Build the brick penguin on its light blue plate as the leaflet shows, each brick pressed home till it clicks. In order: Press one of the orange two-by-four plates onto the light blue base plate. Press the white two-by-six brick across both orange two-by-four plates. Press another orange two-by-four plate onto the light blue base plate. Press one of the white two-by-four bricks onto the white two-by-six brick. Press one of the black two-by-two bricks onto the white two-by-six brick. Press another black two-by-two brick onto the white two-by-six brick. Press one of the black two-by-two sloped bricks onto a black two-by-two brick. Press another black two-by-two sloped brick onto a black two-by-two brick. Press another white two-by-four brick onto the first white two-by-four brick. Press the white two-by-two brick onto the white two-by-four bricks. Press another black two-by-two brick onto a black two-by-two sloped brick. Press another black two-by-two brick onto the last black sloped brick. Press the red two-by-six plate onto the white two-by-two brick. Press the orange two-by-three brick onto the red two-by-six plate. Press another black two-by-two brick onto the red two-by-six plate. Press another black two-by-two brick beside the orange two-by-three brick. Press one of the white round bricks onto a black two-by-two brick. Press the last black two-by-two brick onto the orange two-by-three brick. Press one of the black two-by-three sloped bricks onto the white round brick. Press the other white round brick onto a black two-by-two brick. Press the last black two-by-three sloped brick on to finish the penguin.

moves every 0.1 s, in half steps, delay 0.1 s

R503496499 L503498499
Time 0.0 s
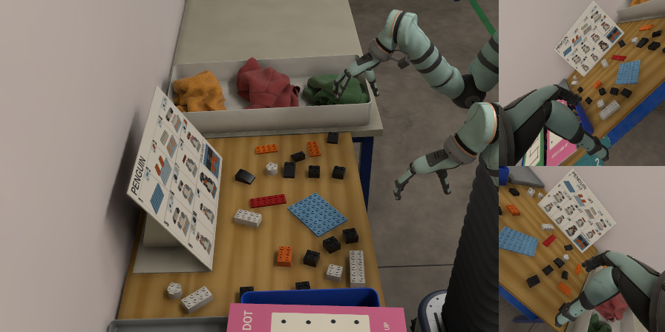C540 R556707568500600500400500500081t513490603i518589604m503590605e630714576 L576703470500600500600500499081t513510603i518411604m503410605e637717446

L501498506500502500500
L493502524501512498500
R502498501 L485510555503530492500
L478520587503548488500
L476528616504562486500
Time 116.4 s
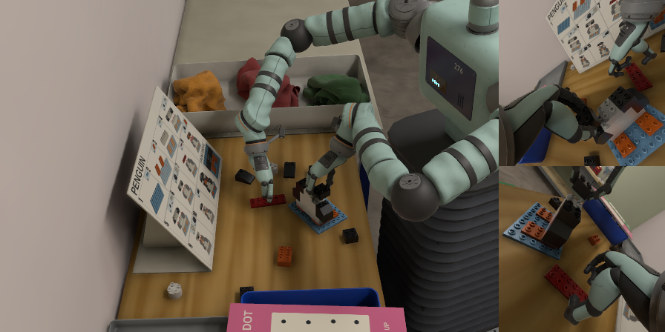C540 R494759532501600500515500401029t513511591i513567591m505537563e520686614 L528737511500600500583500556026t513481604i519443606m505443605e568689452

R501534498499500502500 L502528501
R500524500496500502500 L500514500
R500512500 L502506501
L503506502
L503512499
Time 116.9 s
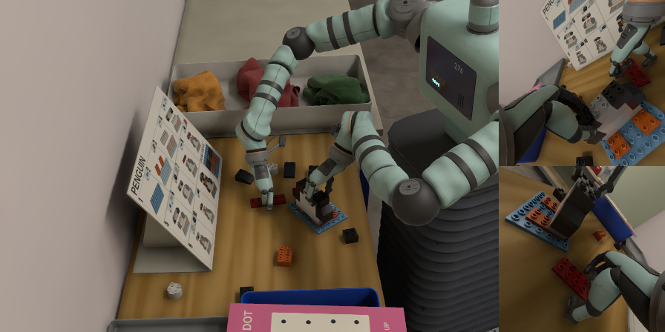C540 R494766532500600498515498401028t513511590i513567591m505537563e522692612 L527744511500600500583500556026t513481604i519443606m505443605e569693453

R502502501498500499500 L501518498
L501514498
L503514499
hold
hold
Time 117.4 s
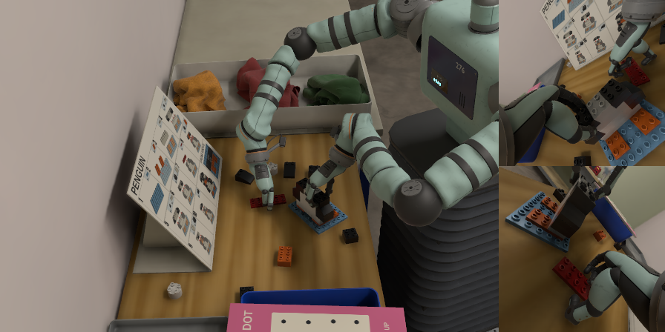C540 R494766532500600498515498401028t513511590i513567591m505537563e522692612 L527745511499600500583501556026t512482604i519443605m505443604e569695454

R501504498t501505500i501495500
hold
Ri501495500
R501504498i500495500
Rt501504500i500495500
Ri500495500 L503512499
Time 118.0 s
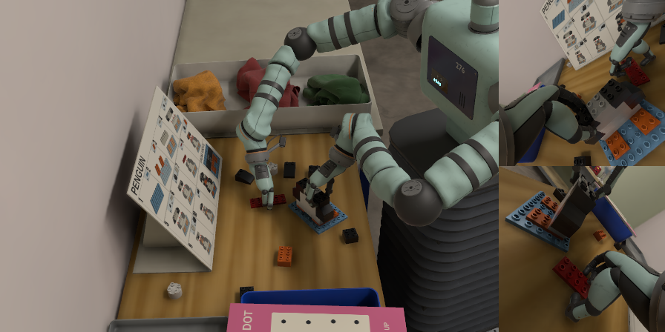C540 R494766532500600498515498401022t513514590i514561591m505537563e522692612 L527745511499600500583501556026t512482604i519443605m505443604e569695454

Rt500498500i500495500
Ri501495500
Rt500501500i500498499m500500499
Rt501508499i501494498m500500497
Rt502513498i502490496
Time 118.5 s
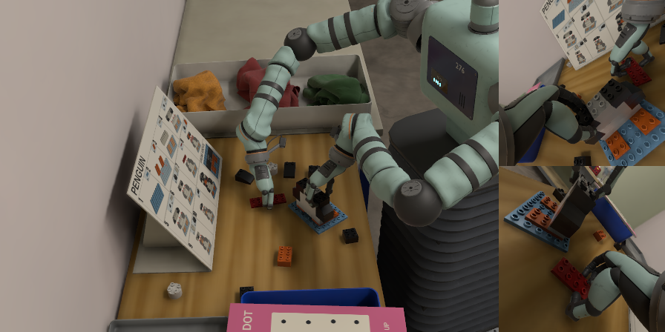C540 R494767532500600498515498401019t513515590i514557591m505537562e522692612 L527745511499600500583501556026t512482604i519443605m505443604e569695454

R500502500t502513497i502489495m500500497
Rt501514496i502486494m500500497 Lt502481495i499509497m500508497
Rt501514496 L503504499t501493499i500503499m500503499
Rm500500497 L503496499t500501500i500499500m500499500
Lt500502500i500499500m500499500
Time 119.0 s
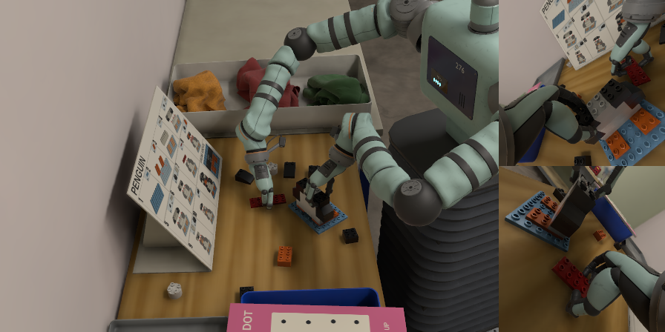C540 R494767532500600498515498401017t514518590i514558591m505537558e522692612 L527745511500600500583500556027t512482604i519443605m505443604e569694454

Lt500502500i500499500m500499500
Rm500500498 Lt500502500i500498500m500498500
L501492498t500505500i500493500m500494500
L501472498500496500500t500509500i500488500m500488500
Rm500501498 L497448493500490500500t500513500i500484500m500484500
L484438477500478500500t500515500i500484500m500483500
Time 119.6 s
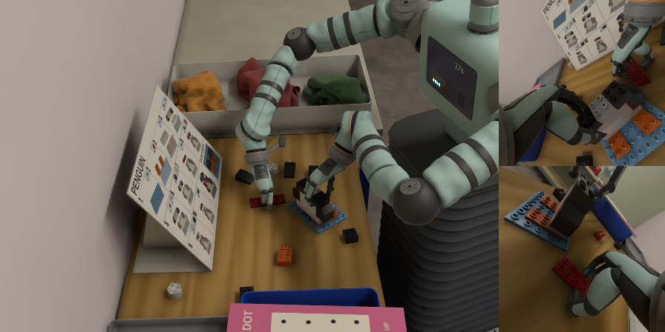C540 R494766532500600498515498401016t514518590i514558592m505537555e522692612 L527742511500600500582500557040t512488604i519435605m505436605e568693453

L468440457500468500500
L457456442500464500500
L448476434500462500500m500498500
L446496430500464500500e502498494
L448512430498464499500e503514499
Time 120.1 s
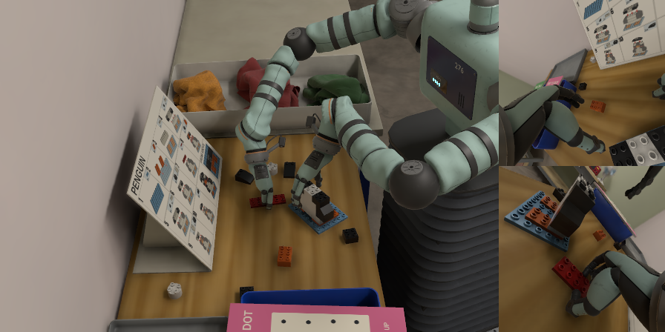C540 R494766532500600498515498401017t514518590i514558592m505538553e522692612 L518730499500600501562500579071t512503604i519420605m505419605e566680451

L454534436498464499500
L461554447499464502500
L472572462499462502500
L484580477499464502500
L493572488499470502500
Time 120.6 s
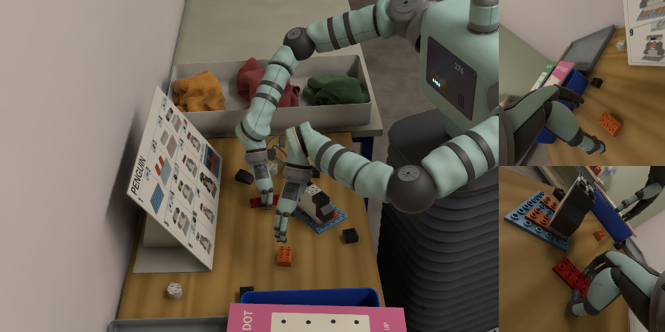C540 R494766532500600498515498401017t514518591i514558592m505538553e522692612 L505741483501600500530499595071t512503604i519419605m505419605e565686455

L499556494499478502500
L501532498499488502500
hold
hold
hold
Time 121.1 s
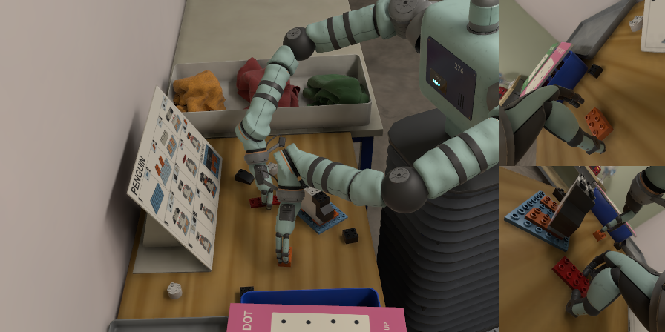C540 R494766532500600498515498401017t514518590i514558592m505538553e522692612 L504754482500600500513500599071t512503604i519419605m505419605e565693461

hold
hold
hold
L500498500
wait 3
L503518499502500501500t501495500i501505500m500506500
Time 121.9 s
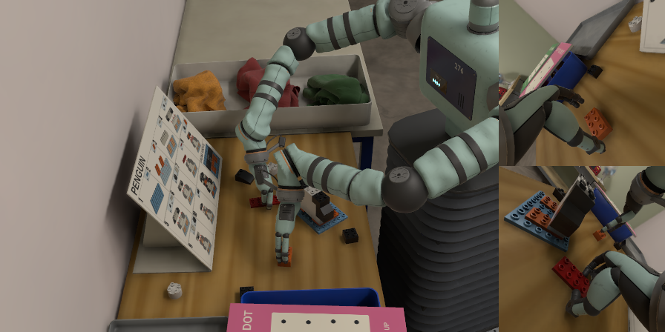C540 R494766532500600498515498401017t514518590i514558592m505538553e522692612 L504754482500600500513500599071t512503604i519419605m505419605e565693462

L503538499
L502536497t500495500
L501524498t500495500i500504500m500505500
L503512499t500495500i500505500m500505500
Lt500495500m500505500
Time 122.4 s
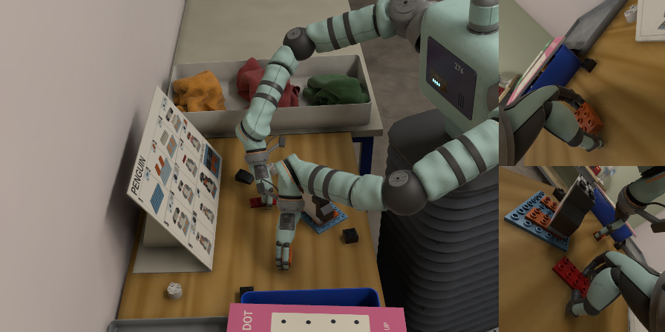C540 R494766532500600498515498401017t514518590i514558592m505538553e522692612 L504762482500600500513500599058t513497604i520425605m505426605e566697464

Lt500495500i500505500m500505500
Lt500495500i500505500m500505500
Lt500495500i500505500m500505500
Lt500496500i500505500m500505500
Lt500501500i500505500m500499500
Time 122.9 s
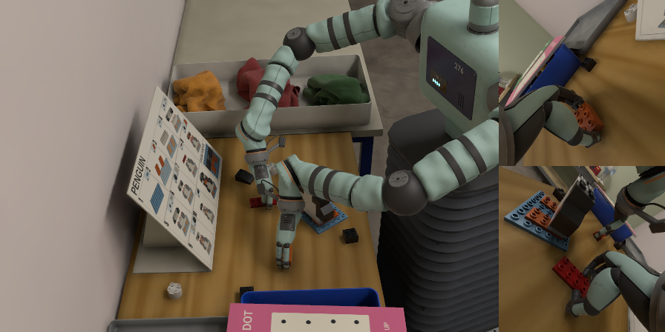C540 R494766532500600498515498401017t514518590i514558592m505538553e522692612 L504762482500600500513500599046t513491605i520432605m505433605e566697464

Lt500495500i499502500m500502500
Lt501484498i499505499m500506499
Lt502474495i499509498m500511497
R503500499500502500500 L501494498t502474495i499511498m500511497
R503484499500506500500 L497474498t502474495i499514498m500513497
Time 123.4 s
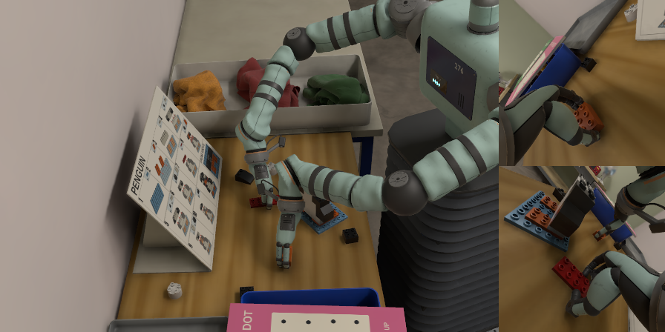C540 R494766532500600498514498401017t514518591i514558592m505538553e522692612 L504762482500600500513500599042t513489604i520433605m505434605e566697464

R503462499500514500500 L490452493
R506444499500524500500t500514494i503485493 L478436478
R508436498500532500500 L468428464t501474494
R509434497502536501500e486416503 L465428452
R513434494502536501500 L467434445
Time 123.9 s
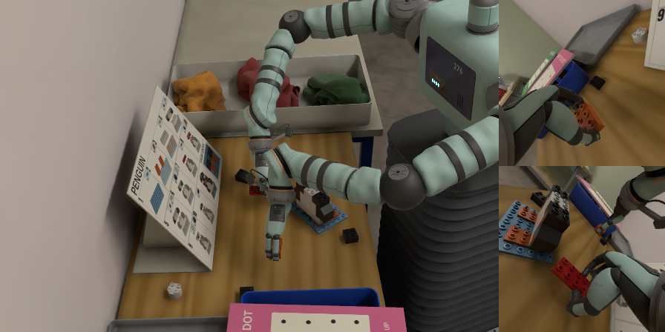C540 R494755532499600498493498400017t513518591i515558592m505538553e520681616 L497747476500600500513500599042t513489605i520434605m506434605e564690461

R517436492501536498500 L474440435
R521440490501536498500 L482446430
R529444486501538498500 L493466435
R538450482501538498500 L501484448
R546462478501538498500 L504492472
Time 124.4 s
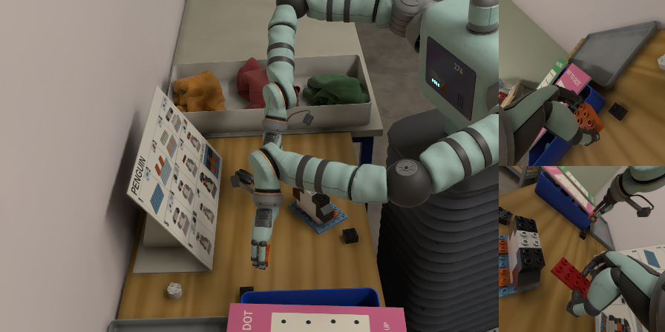C540 R500738529499600500459499409016t513519591i515558592m505538553e519663617 L492735459500600501513499599042t512489605i520434605m506434605e564682455

R553474475500538500500 L504496491
R555486475500538500500 L503498499
R555496475498536499500 Lt503474494
R557502473498536499500
R554506473501536498500
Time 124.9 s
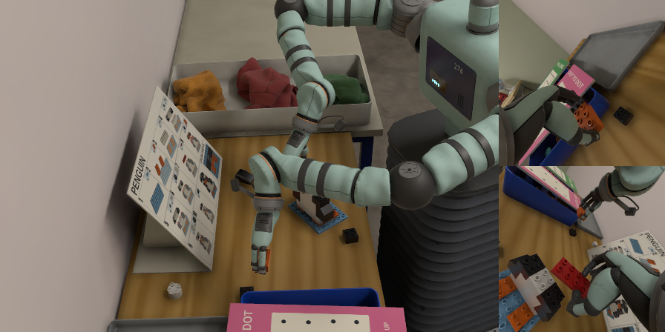C540 R514734522499600499430499428016t513519591i515558592m505538553e517665610 L492735456500600500513500599042t512488605i520434605m506434605e565682453

R543512478501532498500
R531516487500524500500
R518510495500512500500
hold
R502498501
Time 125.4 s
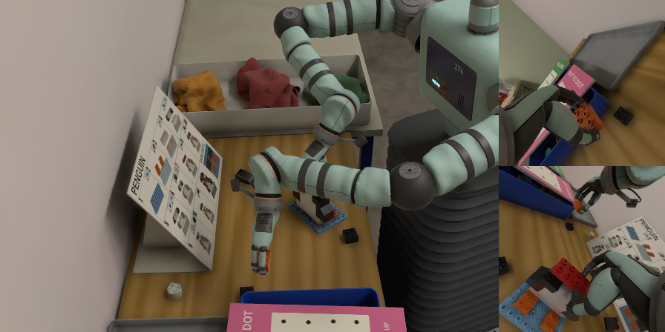C540 R523738518500600500417500445016t513519591i515558592m505538553e516670597 L492735456500600500513500599042t513488605i520434605m506434605e565682453

hold
hold
hold
L504496501
hold
hold
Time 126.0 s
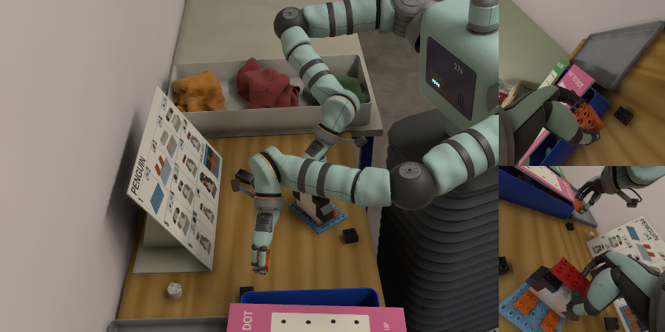C540 R523738518500600500417500445016t513519591i515558592m505538553e516670597 L492735456500600500513500599042t513488605i520434605m506434605e565682453

R502514504500502500500
R502528504500504500500
R503524502
R502514501
hold
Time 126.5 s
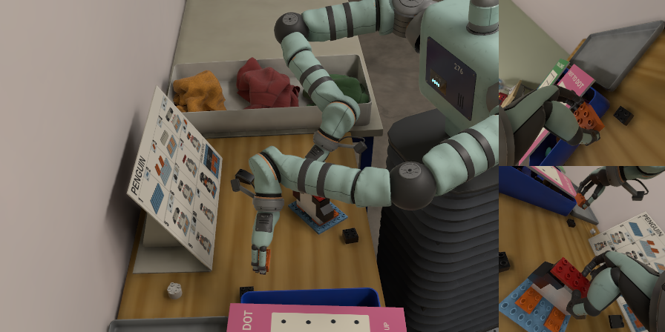C540 R523743518500600500416500446016t513519591i515558592m505538553e516673597 L492735456500600500513500599042t513488605i520434605m506434605e565682453

hold
hold
R503496502t501510497i501489496
R503494502500502500500t500504499i500496499
R502496501t500499500i500501500
R503502499t500498500
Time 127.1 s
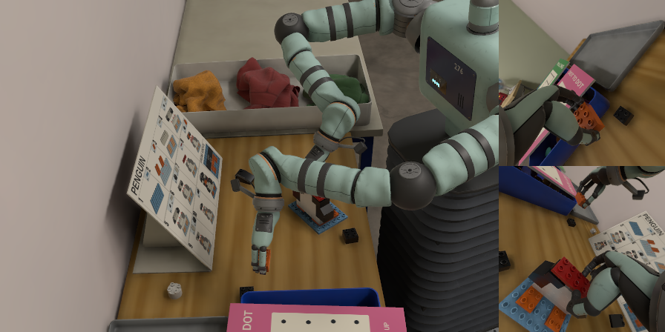C540 R523743519500600500415500447017t513519591i514558592m505538553e516674597 L492735456500600500513500599042t513488605i520434605m506434605e565682453

Rt500497500i501502500
R502496501t500497500i500502500
R502480501t500496500i500504500e499482497
R503468499t499498500i499504500m500500501
R504476501t500500499m500499504
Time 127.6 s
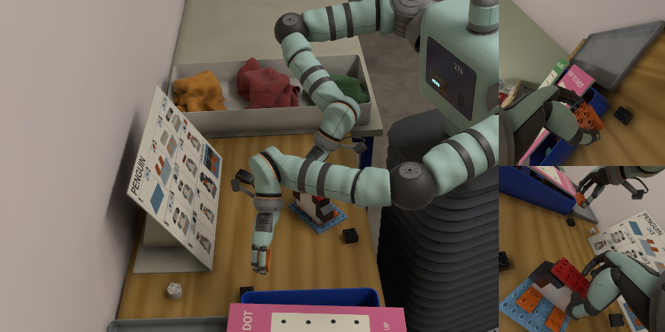C540 R523742519500600500415500447022t513515591i515561592m505538553e516672597 L492735456500600500513500599042t513488605i520434605m506434605e565682453

Ri499501499m500499506
R502496501m500499506
Rm500500505
hold
Rm500500502
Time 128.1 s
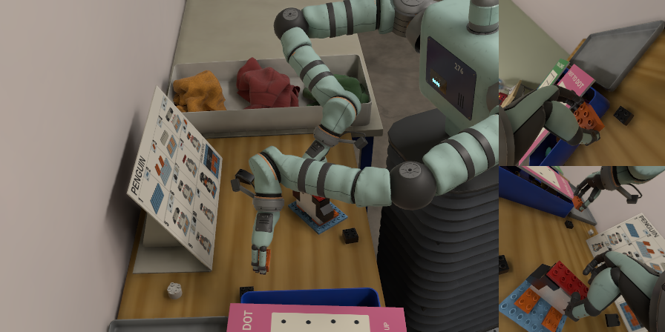C540 R523739519500600500415500447023t513515590i514564591m505536560e516670597 L492735456500600500513500599042t513488605i520434605m506434605e565682453

Rt501505500i500495500 Li499513498m499513496
R504500501t502510500i501489500m500500501
R504502501t501511500i501488500
R503500499t501509500i501495500
Rt500506500i500495500
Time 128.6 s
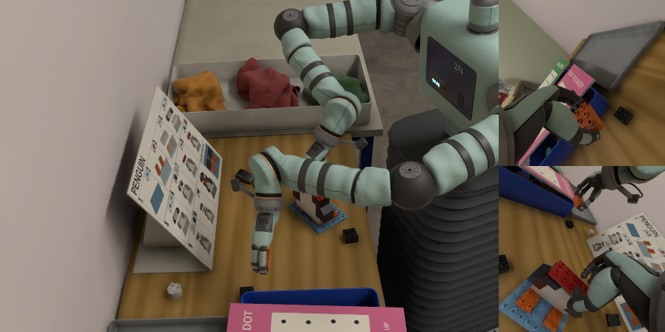C540 R523740519500600500415500447009t514524590i515554591m505536562e516671597 L492735456500600500513500599042t513489605i520434605m505434605e565682453

Rt500499500i500499500
Rt500497499i501494498m500500499
Rt500498500i500498500m500500501
R502502501t500502500
R502510501m500500501
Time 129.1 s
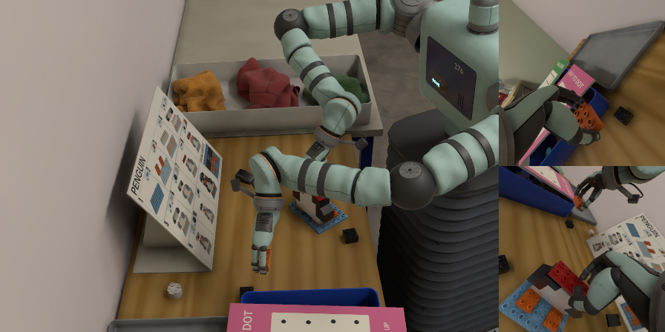C540 R523740519500600500415500447005t514525590i515550591m505536562e516671597 L492735456500600500513500599042t513489605i520434605m505434605e565682453

R502514501t501503499i501497499m500500499
R503516502t501507497i501492497m500500497
R504524501t501509496i501491496
R504532501i501493498m500500497
R505534503t500503500i500497501m500500497
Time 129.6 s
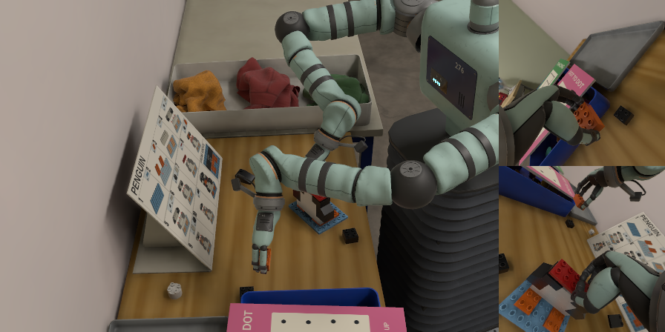C540 R523742518500600499415499447000t515534586i517544586m505536560e516673597 L492734456500600500513500599042t513489605i520434605m505434605e565682453

R503522502t500500502i500500503
R503520502503500499500t500499503i499501504m500500497
Rt500498503i499502504
Rt500497504i499503505m500500497
R503506502t500496504i499504504m500500499
R503478502t499491506i498510506m500500502
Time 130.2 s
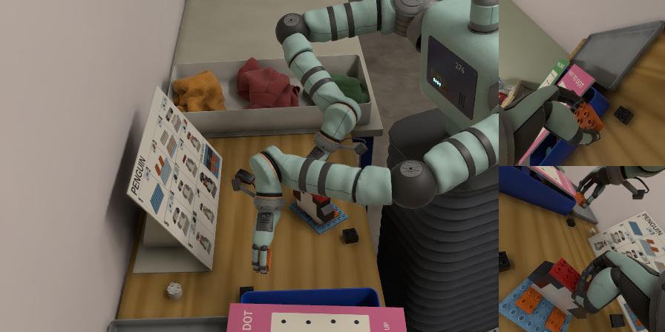C540 R523743518500600499415499447000t515533585i517543586m505536556e517674597 L492734456500600500513500599042t513489605i520434605m505434605e565682453

R502458501t499488505i497515505m500500506
R503452499t498486504i497516504
R506464502t499490501i499510501m500500505e498472499
Re499482497 L506496502
hold
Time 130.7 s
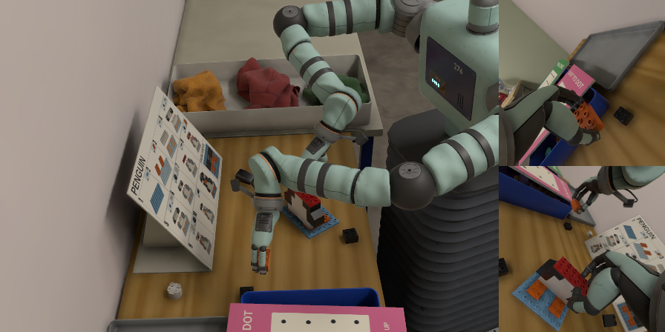C540 R523735519500600500415500447014t514521591i514559592m505536561e516668597 L492735456500600500513500599042t513489605i520434605m505434605e565682453

hold
hold
hold
hold
Rt500498503i500503504m500500503
Rt500491510i500512511m499502517
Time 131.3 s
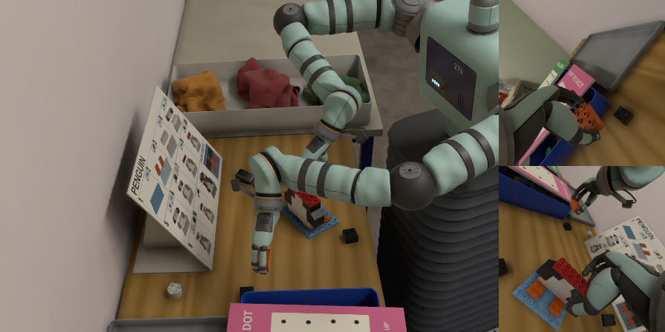C540 R523735519500600500415500447017t514518591i514561592m505536562e516667597 L492735456500600500513500599042t513489605i520434605m505434605e565682453

Rt501480513i503522513m499519535
Rt500475510i503523508m500547539
Rt500479504i504514503m501546527
Rt498489499i504504500m501537509
Rt498496499i503503499m501518500
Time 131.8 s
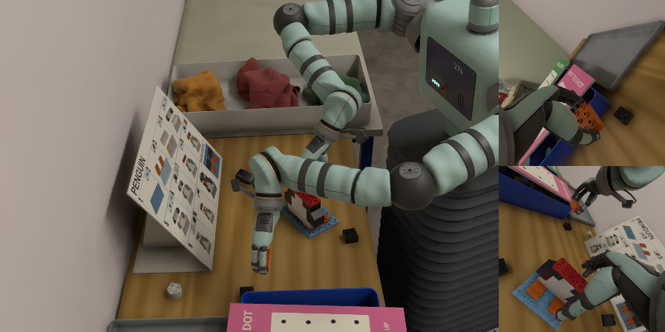C540 R523735519500600500415500447078t514492604i517587605m505577606e516667597 L492735456500600500513500599042t513489605i520434605m505434605e565682453

hold
R502494504500498500500t499504501i501500499m500497499 L505494503500502500500
R503486517500490500500t500509501i501494500m500489500 L513482521500508500500
R507478533500480500500t500512501i501491500m500488500 L524470540500518500500
R508480556500472500500t500512500m500489500 L538470566500526500500
